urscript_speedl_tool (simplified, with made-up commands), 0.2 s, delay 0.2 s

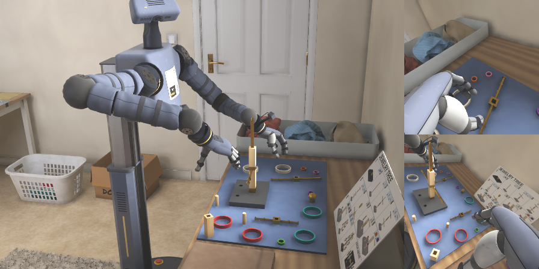R 21 579 1273, -11 96 28, 94 0 35, 96, tips 15 -12 123, 21 106 124, 4 106 125, -13 107 122, -28 104 102. L 309 759 1766, 30 90 -32, -66 -4 -75, 40, tips 15 -20 125, 24 -74 126, 7 -75 125, -10 -40 66, -21 -38 59. Base. Camera 892, -1 35 94, 100 4 0

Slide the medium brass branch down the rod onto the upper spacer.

right: speedl(in_tool([0.000, 0.000, 0.000, 0.00, 0.00, 0.00]), a=5)
right: rq_move(0)
right: set_thumb([0.000, 0.000, 0.000])
right: set_index([0.000, 0.000, 0.000])
right: set_middle([0.000, 0.000, 0.000])
right: set_ring([0.000, 0.000, 0.000])
right: set_little([0.000, 0.000, 0.000])
left: speedl(in_tool([0.039, -0.023, 0.068, 0.35, -0.03, -0.61]), a=5)
left: rq_move(149)
left: set_thumb([0.000, 0.000, 0.000])
left: set_index([0.000, 0.000, 0.000])
left: set_middle([0.000, 0.000, 0.000])
left: set_ring([0.000, 0.000, 0.000])
left: set_little([0.000, 0.000, 0.000])
set_base([0.000, 0.000, 0.00])
